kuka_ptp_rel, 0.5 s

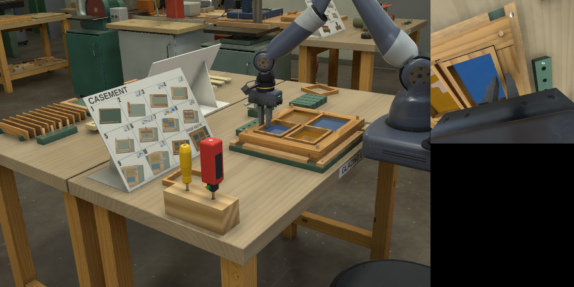R joints -22 46 85 0 48 112, 502 182 71, 1 0 -100, 100 0 1, 18. Torso joints 571. Base. Camera -342 1530 642, 58 -73 -38, -79 -61 -4

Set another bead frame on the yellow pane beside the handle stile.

PTP_REL {A1 5.84, A2 -4.75, A3 1.98, A4 -0.05, A5 2.84, A6 -3.94}
GRIP(32.0)
